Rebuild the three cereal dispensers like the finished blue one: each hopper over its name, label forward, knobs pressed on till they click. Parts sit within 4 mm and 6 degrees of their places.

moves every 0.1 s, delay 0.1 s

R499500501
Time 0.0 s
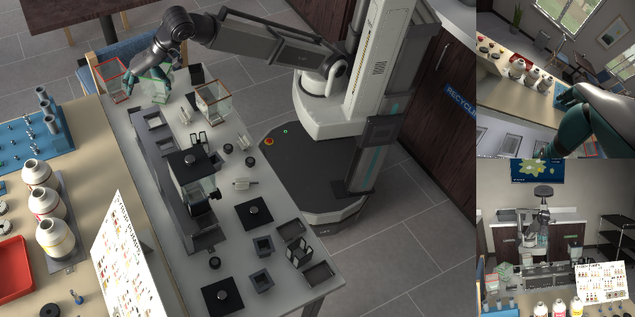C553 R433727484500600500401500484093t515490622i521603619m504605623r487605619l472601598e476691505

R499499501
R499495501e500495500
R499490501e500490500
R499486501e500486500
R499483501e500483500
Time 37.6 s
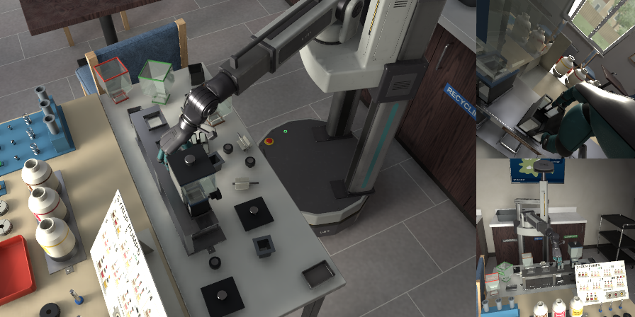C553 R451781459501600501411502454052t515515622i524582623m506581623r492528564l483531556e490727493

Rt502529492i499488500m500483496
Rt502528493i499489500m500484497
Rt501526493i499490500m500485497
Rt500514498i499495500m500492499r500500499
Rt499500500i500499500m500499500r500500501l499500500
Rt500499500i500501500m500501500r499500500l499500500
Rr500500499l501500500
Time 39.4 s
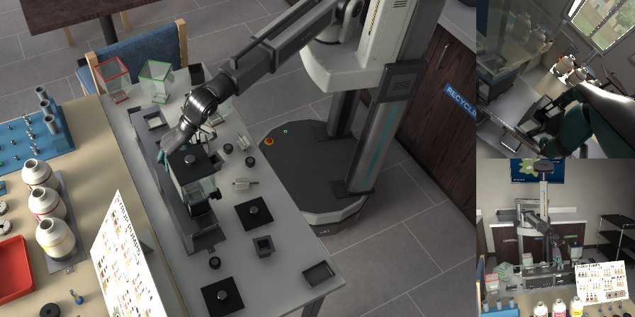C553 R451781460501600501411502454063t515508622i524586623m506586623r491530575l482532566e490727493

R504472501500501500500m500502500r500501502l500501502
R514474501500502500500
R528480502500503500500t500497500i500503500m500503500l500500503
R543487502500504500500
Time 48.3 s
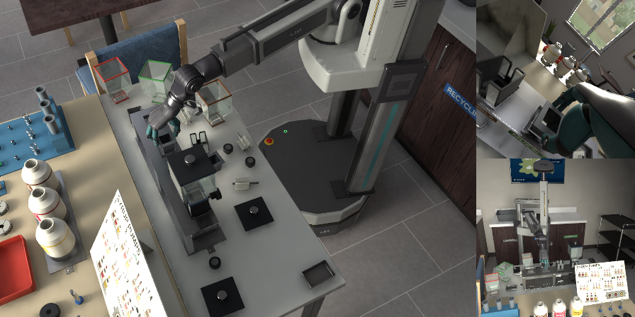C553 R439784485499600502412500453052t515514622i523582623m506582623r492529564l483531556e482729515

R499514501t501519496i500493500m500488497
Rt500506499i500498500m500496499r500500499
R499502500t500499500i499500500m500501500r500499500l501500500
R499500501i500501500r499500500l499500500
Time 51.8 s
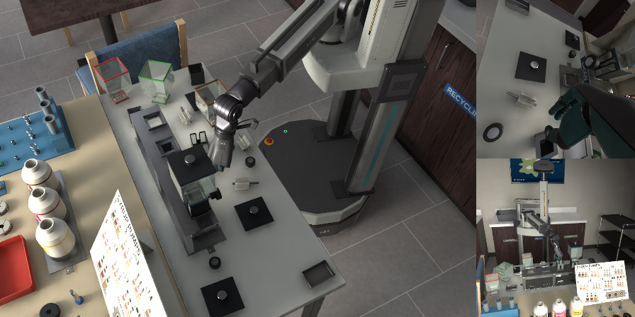C553 R493800470499590544487544411017t515529622i523561622m507561623r492532579l482532570e508739491

R525530485504489494500t501514495i499495499m499493497r500499497l501500498
R515524491502495496500t500503500i501500500m499500500r500500499l500501501
R506514497501498498500t501506498i500499500m500498499r500500499l501500500
Rt499495502i501504501m501504501r500500501l500500502
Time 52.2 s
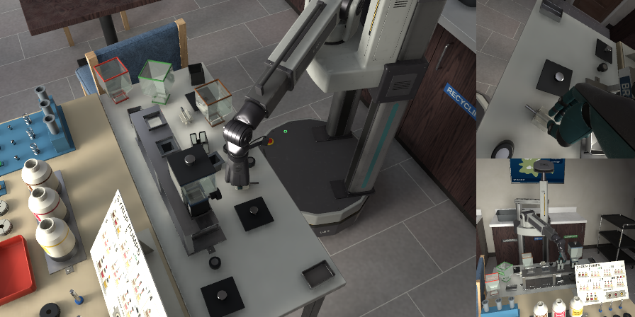C553 R502812465498587550503550413006t515537621i524560622m506558622r492531578l482532570e511748484

Rt500497501i500501500l500500501
hold
R499501500t500500501i500499500m500499501
R498507501500501500500t500502500i500502500m499500500r500500499
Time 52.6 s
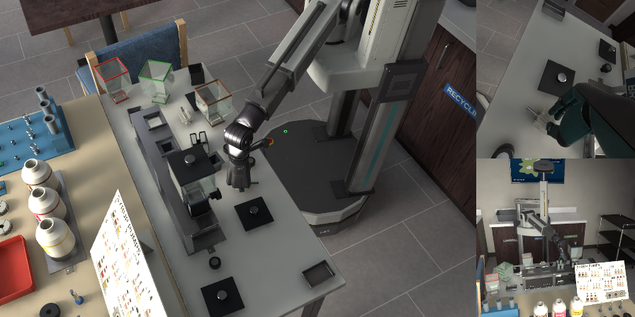C553 R502812465498587550503550413011t515535622i524561622m507561622r492531579l482532570e511748484

R498514501t501509497i499498499m499496498r500499497l501500498
R498515501t500501500i500499500m500499500r500500499l500501500
R499513501t500501500m500499500l500500501
R499508501t500507498i500497500m500497499r500499498l501500499
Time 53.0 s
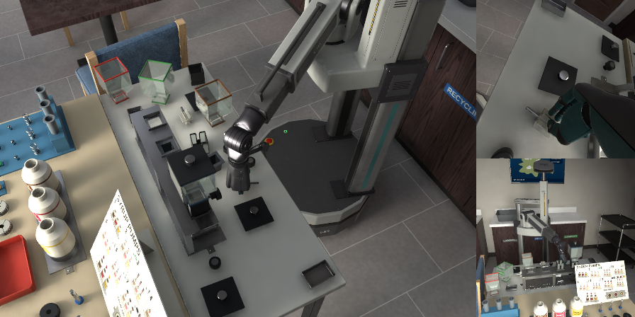C553 R502817465499587550503550413004t516540620i523560622m506558622r492531577l482532569e511752484

Rt500498501i500501501m500500501r499500500l500500501
Ri500501500m500502501
Ri500499500
Ri500497499
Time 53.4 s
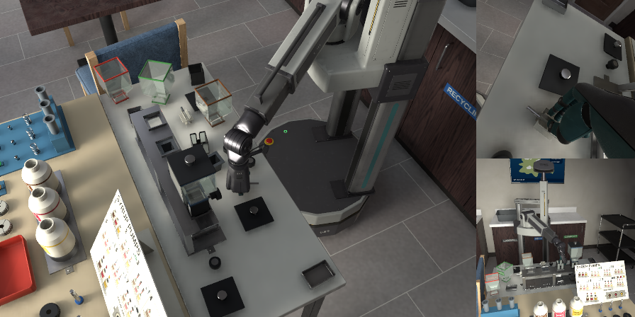C553 R502819465499587550503550413006t515539621i524560622m506559623r491531578l481532570e511754484

Ri500499500
Rr501500500
hold
Ri500498500
Ri500496499
Ri500496499
Ri500496499
Ri500497499
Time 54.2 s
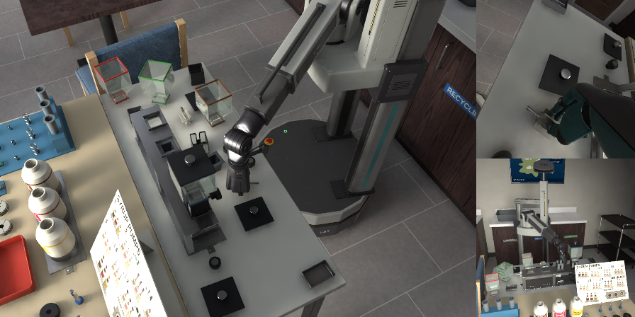C553 R502819465499587550503550413005t515537622i524555621m506560623r492531578l481532571e511754484

Rt500503499i499500500m500498499l501500500
Rt501512496i499497499m500494498r500499497l501500498
Rt502519492i498493498m500490496r500499496l502499496
Rt502518492i498490497m500491496r500499496
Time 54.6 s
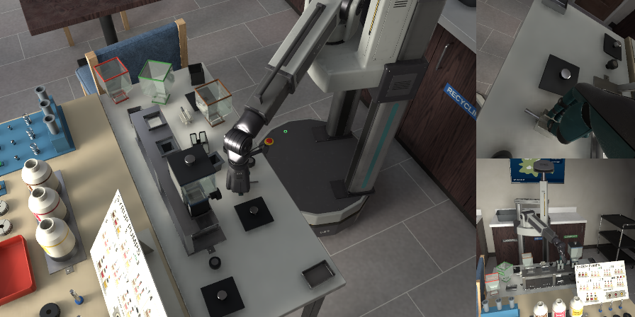C553 R502819465499587550503550413000t515542621i523554621m506556622r492531576l482532568e511754484

Ri498489496m499492496r500499496l502499496
Rr500499496l502499496
Rr500499496l501499496
Rt503517492i498491497r500499496l501499496
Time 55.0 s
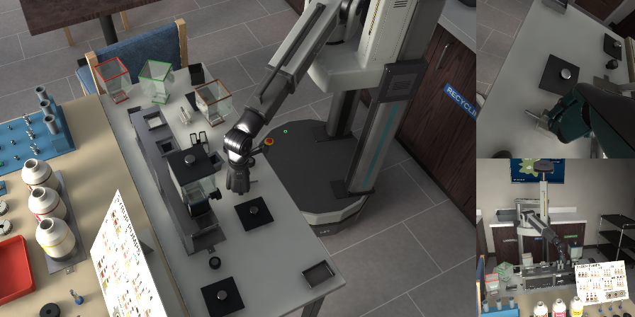C553 R502819465499587550503550413000t515541621i524553621m506556621r492530572l484530563e511754484

Rr500499496
R499497501r500499496l500500498
R498485501r500499496l500501498
R496472503499500500500
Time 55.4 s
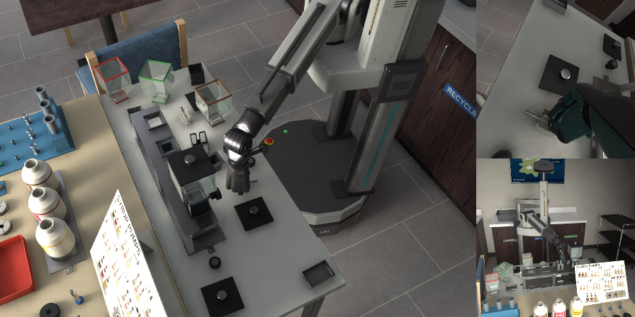C553 R502817465499587550503550413000t515542621i524553621m506556621r492528568l483530559e511752484

R488460507497498499500r500500496l500501499
R479452510494496498500
R474448509492495497500
R473447506491495497500
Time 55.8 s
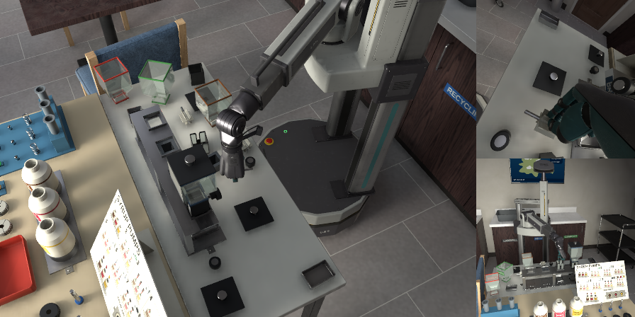C553 R494797468498591542508542410000t515541621i524553621m506556621r492528565l483531558e504736491

R472447502490495496500r499501498l501500499
R470447499490494496500
R467449496490494496500
R463453493490494496500
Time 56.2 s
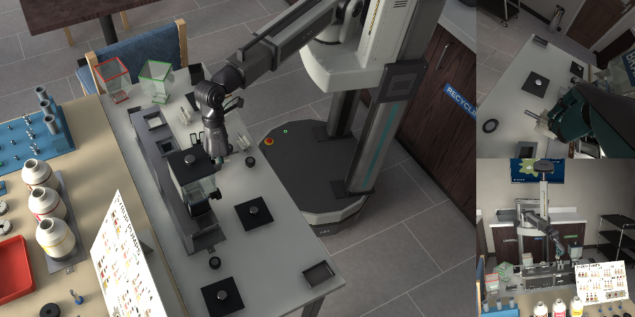C553 R482775467500596528517528405000t515542621i524553621m506556621r492529564l483531556e491718496

R458459490490494495500
R453467488490494494500
R450481486490494494500
R452495485490494495500
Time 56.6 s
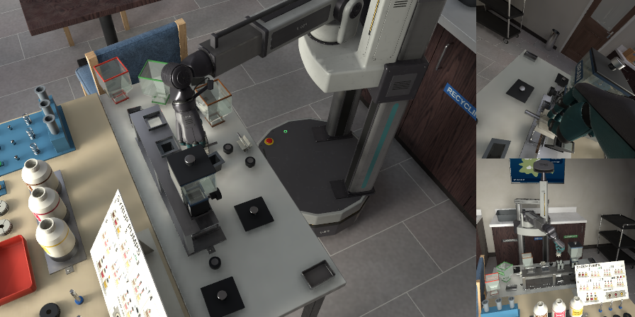C553 R464761461506599514528512405000t515541621i524553621m506556621r492529564l483531556e469709495

R463508488491495496500
R477513493494497497500
R490509498497499498500
R497503500
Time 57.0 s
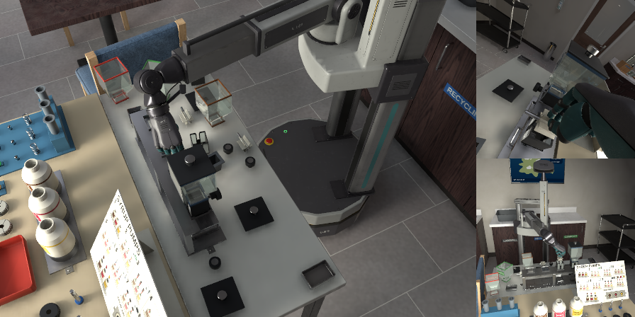C553 R453765457510599506533502406000t515541621i524553621m506556621r492529564l483531556e456714494

hold
hold
R500504501498501503500
R501509501497502505500
R501514501
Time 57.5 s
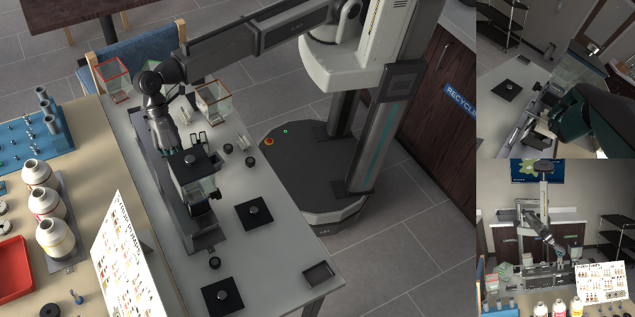C553 R453766456509600504532501405000t515541621i524553621m506556621r492529564l483531556e456715494

R500518500
R499520500
R499519501
R499517501
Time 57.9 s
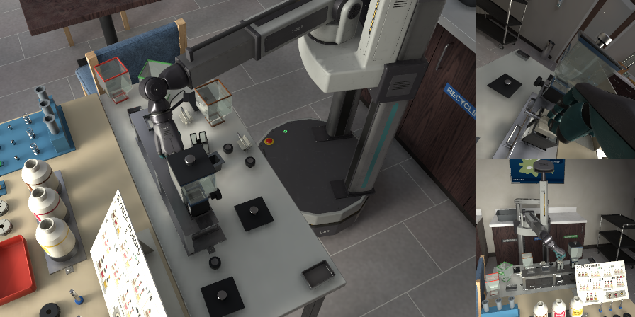C553 R453774456506600503531501405000t515541621i524553621m506556621r492529564l483531556e458724495

R499514501t503513494i498493497m500494497r500500499l500500501
Rt501504498i499498499m500498499l500500501
R500502501t500499500i500501500m500501500r499500500l501500500
Rr499500500l501500500
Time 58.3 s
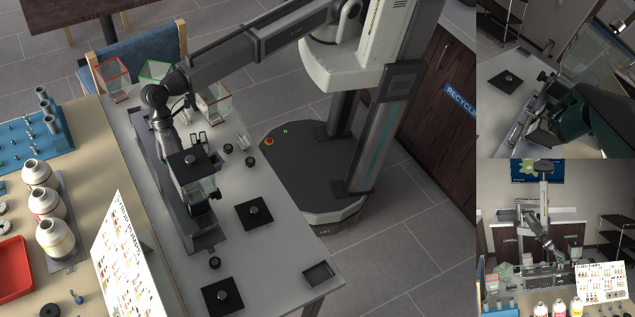C553 R453779456506600503531501405000t515540621i523553621m506556622r492529564l483531557e458727495

Ri500501500m500501500r500501500
Rt500499500i500501500m500501500r501500500
Rm500501500
Ri500502501m500502500r500500502l500500502
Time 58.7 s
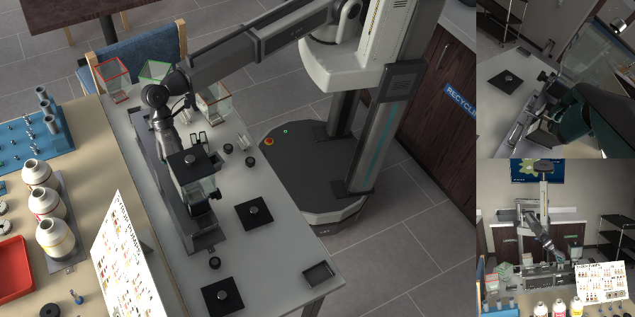C553 R453779456506600503531501405002t515539621i524555621m506558622r492529565l483531556e458727495

Rt500498500i500504501r499500503l500500508
Rm500501501r499500503
Rm500501501r499500503
R499498501r500501503
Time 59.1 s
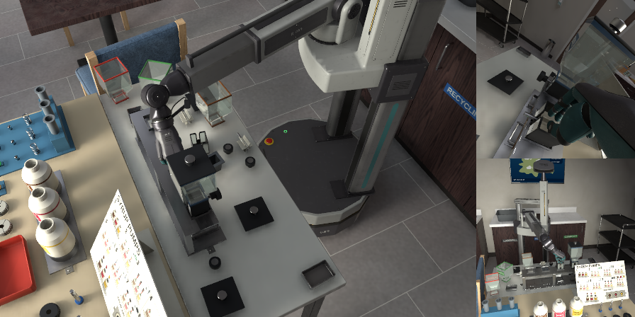C553 R453779456506600503531501405006t515537621i524558622m506559622r492529569l482530562e458727495

R499487501l500501502
R499476502r500501503l500501502
R500477507t500499501r499501503l500501502
R501485514500501501500t500497501i500503501m500502501r499501503l500501502
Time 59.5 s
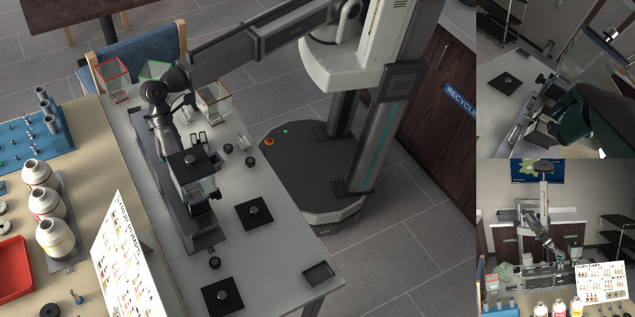C553 R453774456506600503531501405007t515537621i524559622m506559622r492530572l482531564e458722495

R501499529499502501500t500493501i500506501m500505501r500501503l500501502
R501512542499502501500t500491500i500509501m500509500l500501502
R501521549499501501500t500489500i500511501m500510500r500500502l500501504
R501526550500501501500t500489500i500512500m500511500
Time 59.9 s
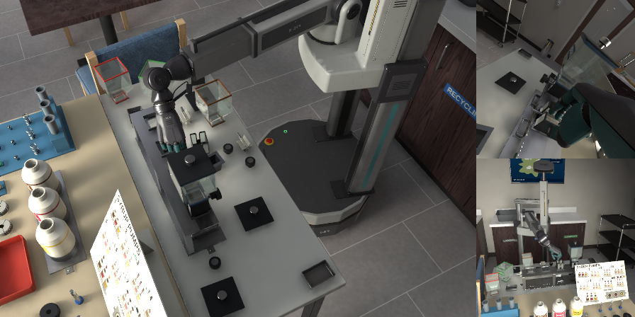C553 R454773468504600501529500404019t515531622i524565623m506565623r492531576l482532567e461721506

R502528550500501501500t500489500i500511500m500511500l500500502
R503530548500501501500t500488500i500510499m500511500
R504532547500501501500t500488500i500510500m500511500l500500501
R504533545500501501500t500488500i500511500m500511500
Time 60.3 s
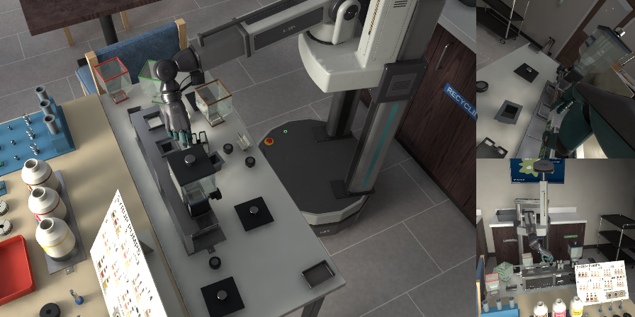C553 R455785489503600500527499404047t515517622i524579623m506579623r491531578l482532570e464732526

R506534541500501501500t500491500i500509499m500509500
R507535535501501501500
R505533523501501501500
R502527511
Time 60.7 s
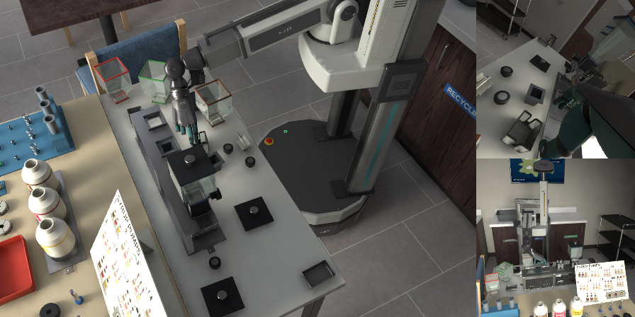C553 R458802507501600500525499403071t515505622i524591623m506591623r491531578l482532570e470747542

R500515504
hold
hold
hold
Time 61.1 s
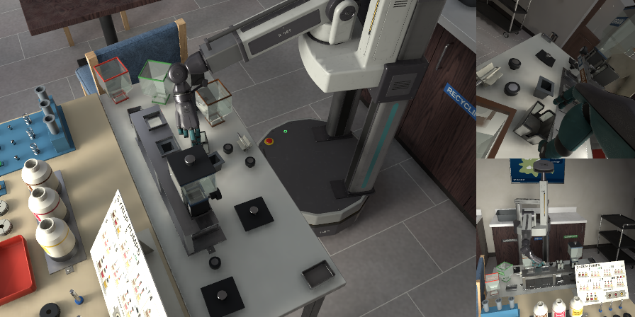C553 R459807509500600500525500403071t515504622i524591623m506591623r491531578l482532570e470750543

R499509501
R499518501t500502500i500498501m500499500
R499520501i500499500m500500499
R499517500t501512500i500495501m500495500r500500498l501500499
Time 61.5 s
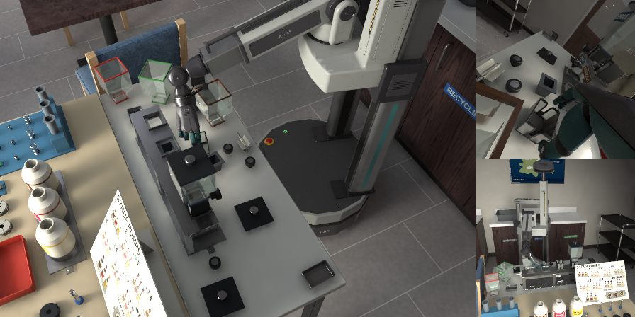C553 R459812509501600500525500403070t515505622i524590623m506591623r491531578l482532570e469753543

R500510500t500501500i500499500m500499500r500501500l501500501
Rt501500500m500499500r500500501
R499500501t501513498i500494500m500492499r500499498l501500499
Rt502525496i499488501m500486498r500499496l501499496
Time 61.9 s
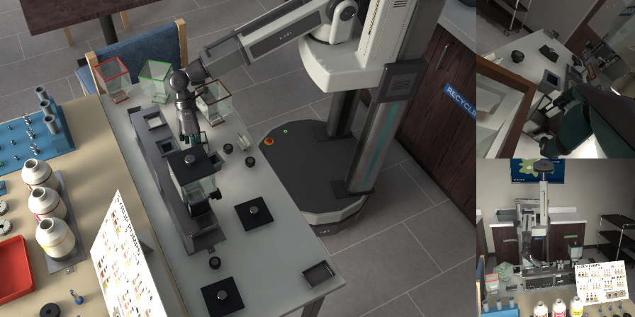C553 R459816509500600500525500403059t516512622i524587623m506587623r491531578l482532570e469757543

Rt499496500i500502500m501500500r500500499l500500501
Rt500505499i500496500m500495499l500500502
Rt501524495i499485500m500486498r500499498l501500499
Rt504541486i498477499m499477495r500499496l502499496
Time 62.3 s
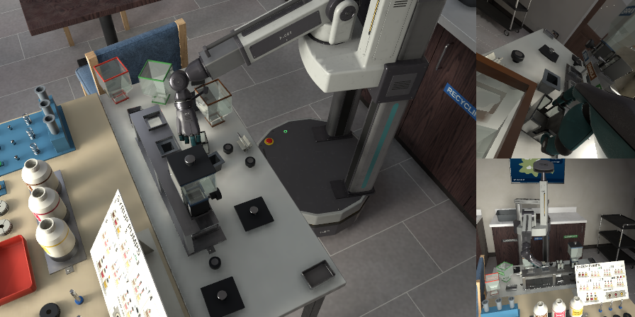C553 R458816509500600500525500403055t515514622i524584623m506583622r491531577l482532569e469757543

Rt504542485m499477495r500499496
Rt504544483i499478497m499476493r500499496l502500496
Rr500499496l501500496
Rr500499496l501499496
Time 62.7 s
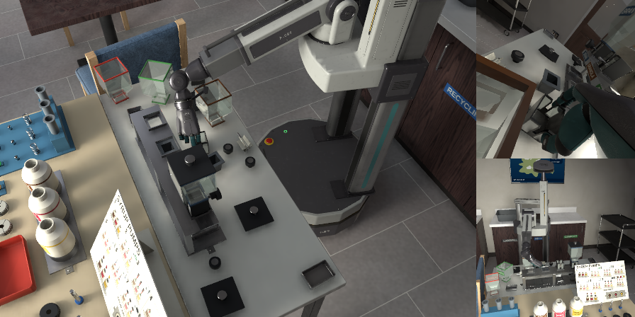C553 R458816509500600500525500403051t515515622i524582623m506581622r492530572l484531563e469757543

Rt504542484i498480498m500477494r500499496l500499496
Rt503536488i499484499m500481496r500499496
R500498500t502529492i499488500m499485497r500499496
R500488500500502500500t501521495i499492500m499489498r500500496l501501498
